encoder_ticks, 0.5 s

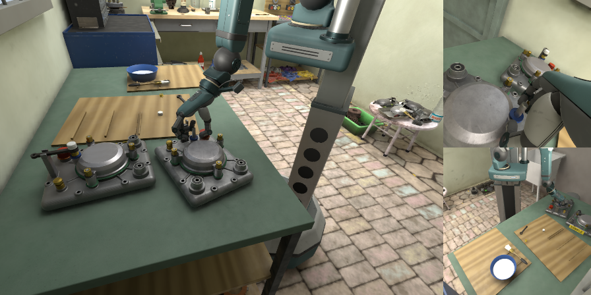R joints -72 52 119 -34 24, 193 500 871, -20 20 -96, 60 80 4, 19, tips 17 23 107, 17 70 108, 6 44 71. Torso joints 747. Base. Camera -133 946 1251, 38 -71 -59, -86 -50 6
1229,2643,3407,1664,2323,19,17,23,107,17,70,108,6,44,71,747,0,0,2048

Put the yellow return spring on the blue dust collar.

1241,2588,3439,1687,2322,19,17,23,107,17,70,108,6,44,74,747,0,0,2048
